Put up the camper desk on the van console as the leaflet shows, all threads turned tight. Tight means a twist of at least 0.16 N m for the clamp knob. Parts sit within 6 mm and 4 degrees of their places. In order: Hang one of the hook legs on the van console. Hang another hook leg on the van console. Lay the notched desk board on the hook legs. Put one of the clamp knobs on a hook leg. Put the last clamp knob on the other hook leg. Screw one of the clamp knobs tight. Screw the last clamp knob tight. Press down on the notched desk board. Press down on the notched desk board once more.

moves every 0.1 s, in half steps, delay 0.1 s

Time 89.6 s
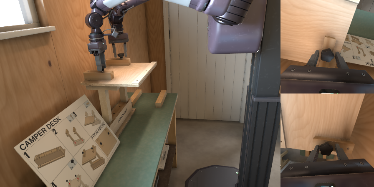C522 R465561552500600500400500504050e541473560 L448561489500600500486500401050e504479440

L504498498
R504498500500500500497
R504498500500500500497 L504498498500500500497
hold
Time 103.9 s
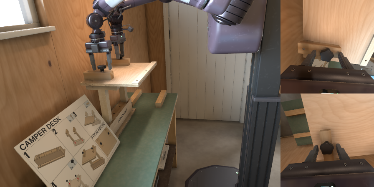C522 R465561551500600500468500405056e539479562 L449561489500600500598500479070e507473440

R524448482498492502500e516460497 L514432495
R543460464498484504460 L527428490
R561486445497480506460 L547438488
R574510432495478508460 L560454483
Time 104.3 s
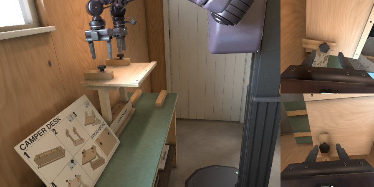C522 R471552546498600499475499403056e544471565 L452547488500600500598500479070e510466438

R577518426495476510460e532498549 L552468484
R575518424493474511461e529500541 L537480489
R575520424493472515500 L519492494
R575526426492472517500 L506498499
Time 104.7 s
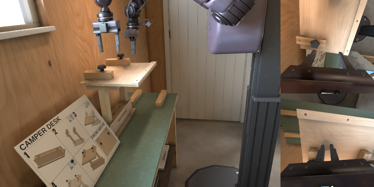C522 R487556530490599494494494400016e552470576 L462541485500600500598500479070e514460430

R574534428493476515500
R572542430493480515500e503518516
R570548432493484515500e494520505
R566552435493488513500e484526499
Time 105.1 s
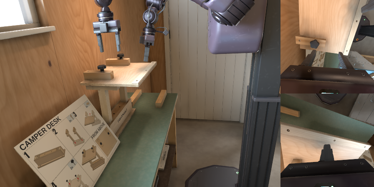C522 R501563516480597487511489401000e555473583 L462541485500600500598500479070e514460429

R549552446495490512500
R529548462495492510500 L502498498
R501528484497494506500
R478508502
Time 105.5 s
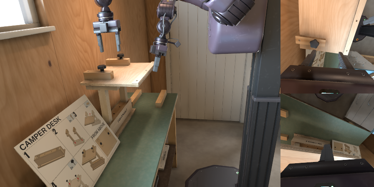C522 R512575504472594481521487403000e551479582 L462541485500600500598500479070e514460429

R475500508
R483498507
R488498505
R490498503
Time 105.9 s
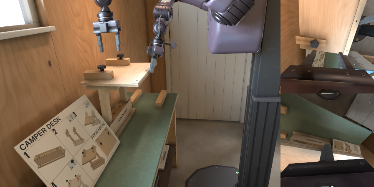C522 R507575505472594481522487403000e550480582 L462541485500600500598500479070e514460429

R488500503
R486502505
hold
hold
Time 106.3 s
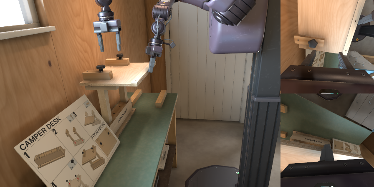C522 R505575505473594481522486403000e550481582 L463540485500600500598500479070e514460429

R494502503
R498502502e498498496
R500502500e498496496
R504502500e498498496
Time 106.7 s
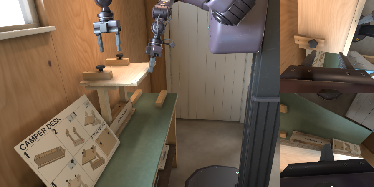C522 R505575505473594481522486403000e550480582 L462541485500600500598500479070e514460430

R506502501
R508502499
R512500497
R516496495
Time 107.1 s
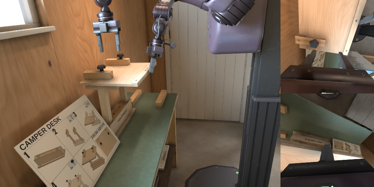C522 R506575505472594481522487403000e550480582 L462541485500600500598500479070e514460429

R525476494
R531454493500500500540
R528434500500500500540
R525424512500500500540e540462520
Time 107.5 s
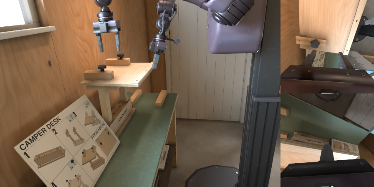C522 R512569504472594481522487403000e552477582 L462541485500600500598500479070e514460429

R521422534500500500540e557466533
R520430550500500500540e566480544
R516446546500500500540e557490537
R511464533500500500540
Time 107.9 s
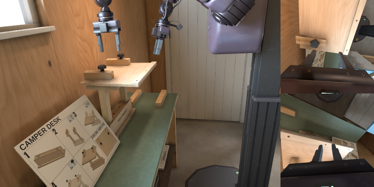C522 R516553512471594481521487403035e565470590 L462541485500600500598500479070e514460429

R505480514500500500528
R502494502
hold
hold
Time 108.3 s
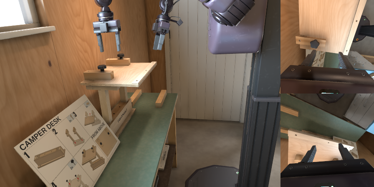C522 R517549515472594480522486403070e570470593 L462541485500600500598500479070e514460430

hold
hold
hold
L502498500
hold
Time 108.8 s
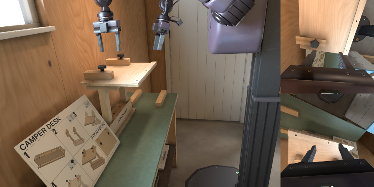C522 R517549515472594481521487403070e570470593 L462541485500600500598500479070e514460429

hold
hold
R504518502500500500460 L504498498
R505538506500500500460
R507548509500500500460
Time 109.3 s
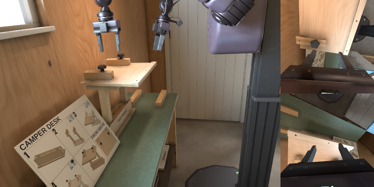C522 R517551516472594481521487403070e570470593 L462540485500600500598500479070e514460430

R507550511500500500460
R507552509500500500460e490522505
R507552509500500500463
R503550508
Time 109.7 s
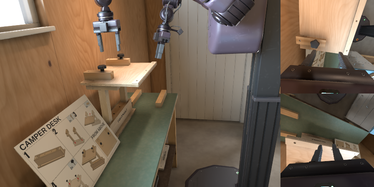C522 R518562518472594481521486403030e568476595 L462540485500600500598500479070e514460430

R499548510
R491538511
R483530511
R479520508
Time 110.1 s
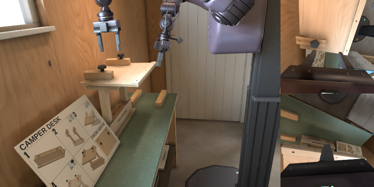C522 R517573520472594480521486403000e566482596 L462540485500600500598500479070e514460430

R479510506
R484502503e493496493
R488498501
R490498501
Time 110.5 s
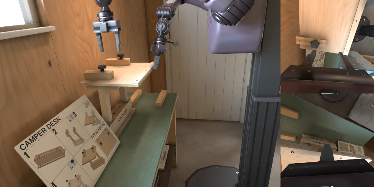C522 R512576522472594480521486403000e565483596 L462540485500600500598500479070e514460430

R490500503
R488502503
R486502503
R486502503
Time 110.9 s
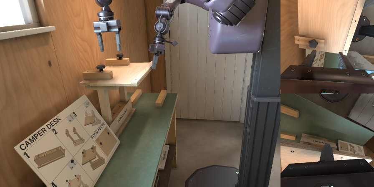C522 R511576522472594480522486403000e564483596 L462540485500600500598500479070e514460430

hold
hold
R488502503
R486500503
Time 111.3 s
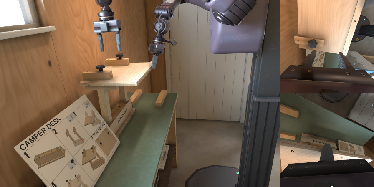C522 R510575522473594480522486403000e564483595 L463540485500600500598500479070e514460430

R484498505
R484500505
R486500501
R488498501
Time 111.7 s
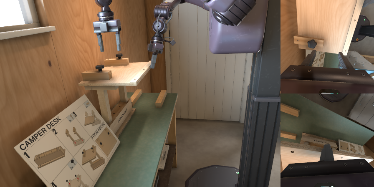C522 R509575523473594480522486403000e564482595 L462540485500600500598500479070e514460430

hold
hold
R492500499
R496500498
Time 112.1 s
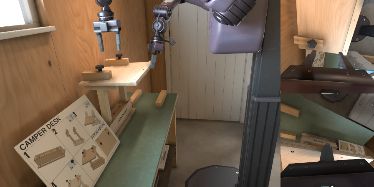C522 R509575523473594480522486403000e564482595 L462540485500600500598500479070e514460430

R498500496
R502500496
R505502494
R508502495
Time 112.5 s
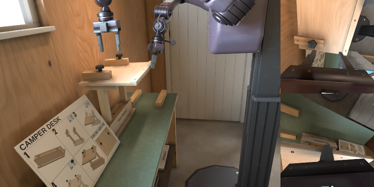C522 R509575523472594481521486403000e564482595 L462540485500600500598500479070e514460430

R508500495
R508500495
R510498495
R515496493
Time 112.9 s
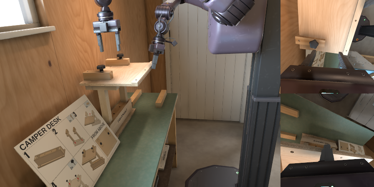C522 R511575522472594481521486403000e564483596 L462540485500600500598500479070e514460430

R525486492
R533472491500500500540
R533450491500500500540e520472502
R531428495500500500540e530462503
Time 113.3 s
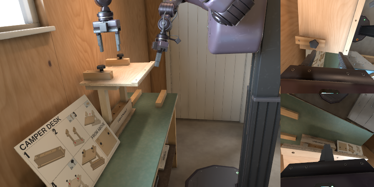C522 R516571521472594480521486403000e566482597 L462540485500600500598500479070e514460429

R530418505502500500540e541466510
R529420515502500500540e551474514
R525436514500500500540e545484512
R517454512500500498540
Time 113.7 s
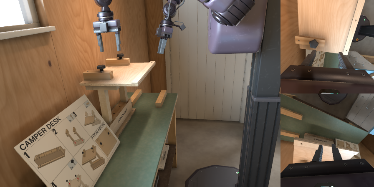C522 R522554523471594481521487403035e576474599 L462540485500600500598500479070e514460430

R510476505500500498528
hold
hold
hold
